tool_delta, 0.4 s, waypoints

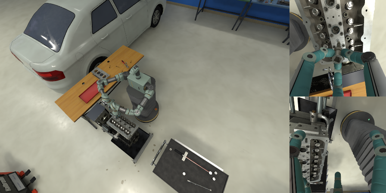R -559 1490 728, 14 99 5, 75 -14 64, 142, tips 0 -82 146, 71 41 147, -71 41 147. L -495 1493 569, -10 98 -16, -24 -18 -95, 16, tips 0 17 145, 14 -8 145, -14 -8 144. Base. Camera 2515, -7 87 49, 100 9 0

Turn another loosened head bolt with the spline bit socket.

R501500500i499500500 L590487501501501500497t500474484i471518476m529517477
